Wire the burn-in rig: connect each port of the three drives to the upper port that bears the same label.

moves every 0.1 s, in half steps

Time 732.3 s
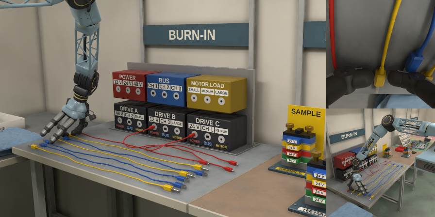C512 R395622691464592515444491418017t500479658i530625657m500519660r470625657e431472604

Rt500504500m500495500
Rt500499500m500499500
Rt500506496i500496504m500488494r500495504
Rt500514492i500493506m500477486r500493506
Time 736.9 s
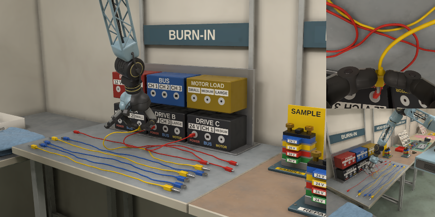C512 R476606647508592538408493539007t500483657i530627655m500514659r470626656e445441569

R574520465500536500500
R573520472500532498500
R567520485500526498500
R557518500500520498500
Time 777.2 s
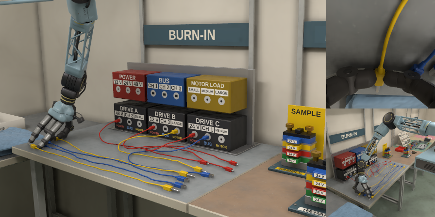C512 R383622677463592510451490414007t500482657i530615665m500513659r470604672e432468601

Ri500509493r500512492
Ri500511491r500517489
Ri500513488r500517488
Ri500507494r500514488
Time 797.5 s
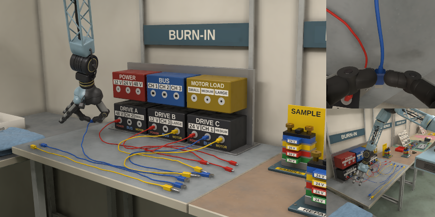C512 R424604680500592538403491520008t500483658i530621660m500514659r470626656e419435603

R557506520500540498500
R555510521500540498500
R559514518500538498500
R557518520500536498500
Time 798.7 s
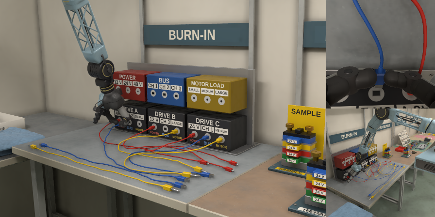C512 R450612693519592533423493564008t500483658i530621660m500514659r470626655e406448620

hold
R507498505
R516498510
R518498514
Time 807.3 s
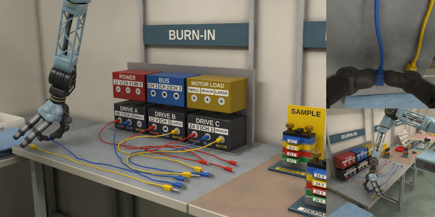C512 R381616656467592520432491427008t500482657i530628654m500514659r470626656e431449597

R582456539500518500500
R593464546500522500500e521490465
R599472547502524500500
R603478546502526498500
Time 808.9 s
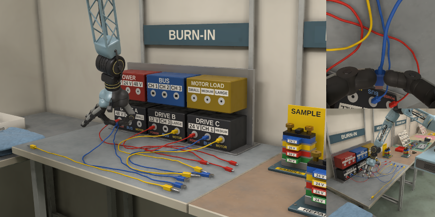C512 R451604659500593538401494513008t500482657i530628654m500514659r470626656e438438579

R564506467499540496500
R567508473500540498500
R574512478498538498500
R580516483498538498500
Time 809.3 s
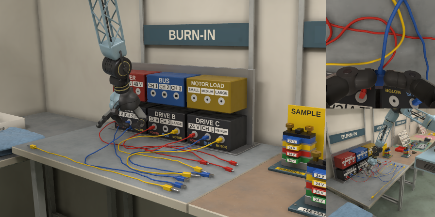C512 R468606652513593535410496543008t500482657i530628654m500514659r470626656e436437582

R584520496498538498500
R583522505500534498500
R577520514499526496500
R563520519499520496500
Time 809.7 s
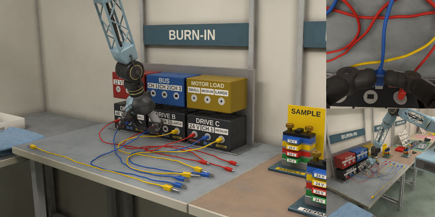C512 R483610653520593531421497561008t500482657i530628654m500514659r470626656e435443588

R546514524498512498500
R529510522
R518504514500502498500
hold
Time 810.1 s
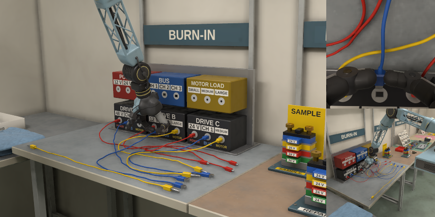C512 R490613657523593529425498566008t500482657i530628654m500514659r470626656e434449592

hold
hold
R503500506
R508500513
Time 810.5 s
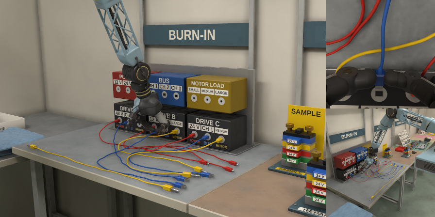C512 R491613658523593530424498566008t500482657i530628654m500514659r470626656e434449593

R512500516502500502500
R514500516
R516498514e499510506
R512498516500498500500
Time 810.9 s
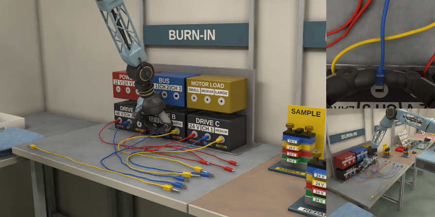C512 R493613661522593530424497565008t500482657i530628654m500514659r470626656e434451593

R510498515500496500500
R511500509500494500500
R511500509500492500500
R511500509500494498500
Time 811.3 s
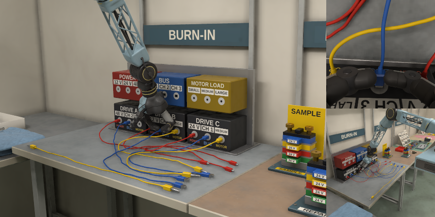C512 R495613663521593531422497562008t500482656i530628654m500514659r470626655e435453593

hold
hold
hold
R502498502500498500500t500509495i500499501m500485492
R500500498500498502500t500500501i500501500m500499500
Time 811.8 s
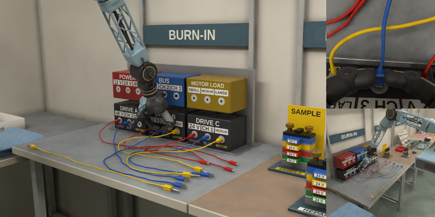C512 R495613663521593531421497561008t500482656i530628654m500514659r470626655e435453593

R495500493499500506500t500499500m500500501
R488502488497500510500m500500499
R486506486498498512500t500499499m500500499
R488508486498498512500t500499499
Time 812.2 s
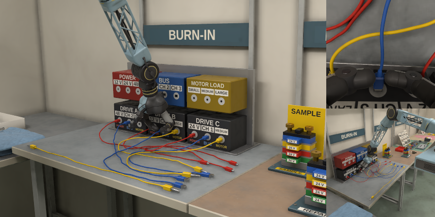C512 R493613661515594530421493561011t500481657i530628654m500515659r470626655e438453590

R495506493t500497500i500500499m500503500
Rm500504500r500499501
Rt500498501i500500499
Ri500501499
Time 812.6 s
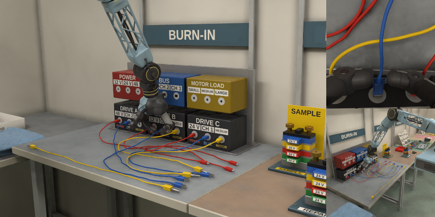C512 R492614661512595530421491560016t500479657i530624658m500518659r470626656e439454588

Rt500502501i500502499m500499501r500499501
Rt500506501m500496501
hold
Rm500495500
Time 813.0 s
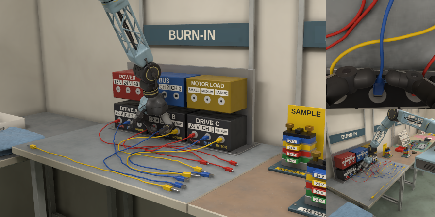C512 R493614660512595530421491560011t500482658i530624657m500516660r470625657e439454588

Rt500504500m500495500
Rm500495500
Rt500504500m500495500
Rt500499500m500494500
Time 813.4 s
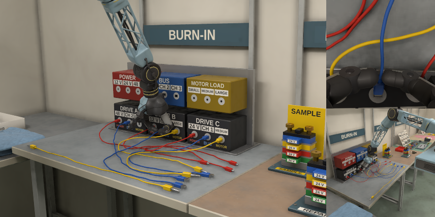C512 R493614660512595530421491560003t500485659i530625657m500511661r470625657e439454588

Rt500503498i500499501m500494497r500499501
Rt500511493i500494505m500483489r500496503
Rt500518488i500493506m500474480r500493506
Rt500519487i500492506m500472478r500492506
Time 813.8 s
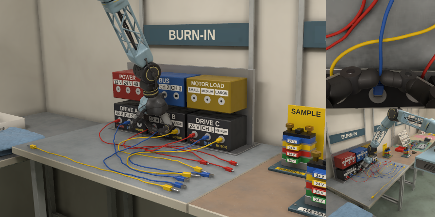C512 R493614660512595530421491560000t500487657i530620661m500509660r470621660e439454588

Rt500518488i500492506m500472479r500492506
R503498504i500492506r500492506
R507496509i500492505r500492505
R510494513i500492505r500492505
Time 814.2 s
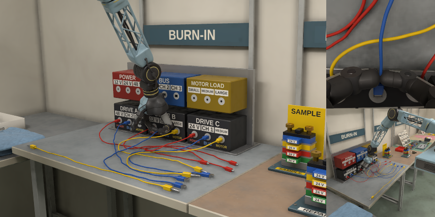C512 R493614661512595530421491560000t500487657i530611667m500508659r470611667e439455589

R512494516i500492505r500492505
R515496518i500492505r500492505
R517496520i500492505r500492505
R514496516i500492504r500493504
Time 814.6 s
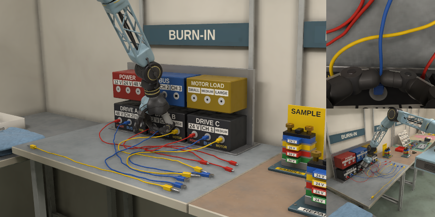C512 R494614662512595529421491561000t500487657i530601673m500509659r470602673e438456589

hold
hold
R507498507t500515491i500502499m500475483r500502499
R500498500t500506496i500513493m500489492r500513493
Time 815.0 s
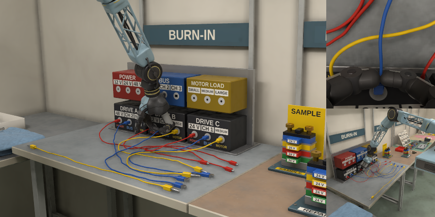C512 R494614662512595529421491561000t500487657i530596676m500509659r470598675e438455589

R500500498500498500500t500494500i500521487m500505499r500516490
R498498498t500490502i500521486m500511501r500522484
R491482495500498500500t500490502i500516489m500512501
R479464491500496500500t500493501i500510492r500511491
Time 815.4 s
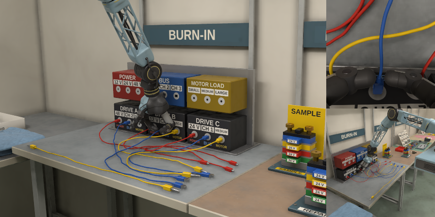C512 R493613661512595530420491560014t500480658i530619661m500517660r470620661e439454588

R454454486500486500500t500497500m500503500
R427458484500478500500
R405474485500470500500t500501500
R393490487500464500500t500501500
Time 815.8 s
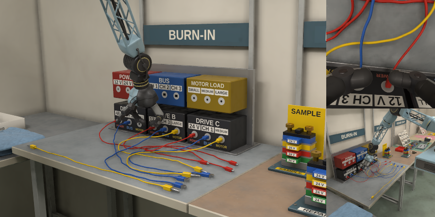C512 R479604658508594532413492548020t500477658i530624657m500521660r470624657e437442583

R387500489502460500500
R385504490502460502500
R385504490502460502500
R385504490500460502500
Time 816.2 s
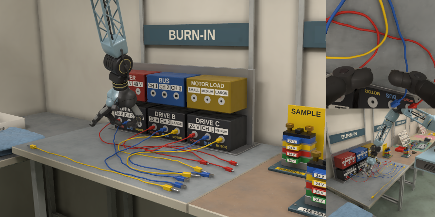C512 R459605656501594534404492525020t500478658i530624657m500521660r470624657e438437579

R384504492500460502500
R386504492502460502500
R386504492502460502500
R385502490502462502500
